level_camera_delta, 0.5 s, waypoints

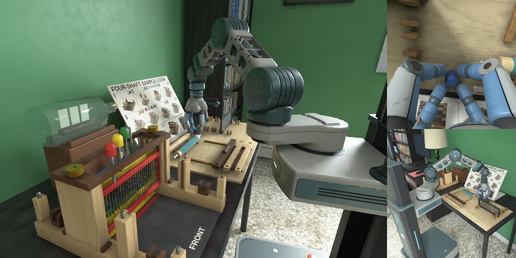R 19 358 1009, 0 100 0, -87 0 -49, 31, tips 0 -25 157, 25 0 157, 0 25 157, -26 0 158. Base. Camera 388, 1 33 94, 100 -2 0

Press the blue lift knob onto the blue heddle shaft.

R500502500500500500469t500533481i455500470m500455470r546500469 B500500500
